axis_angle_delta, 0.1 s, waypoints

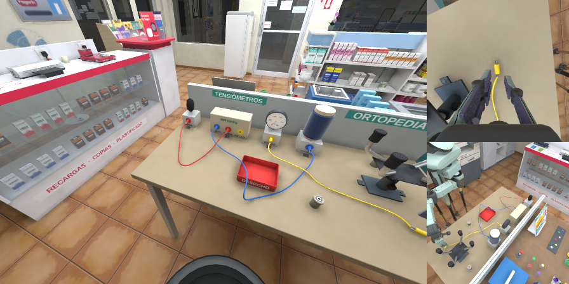R 445 -614 70, -1 -1 -100, -77 63 1, 26. Base. Camera 241 3 517, 76 3 -64, 3 -100 0

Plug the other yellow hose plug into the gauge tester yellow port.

position: 0.0 0.0 0.0; rotation: -0.52 -0.12 0.85 0.2
base: 0.1 0.0 0.0
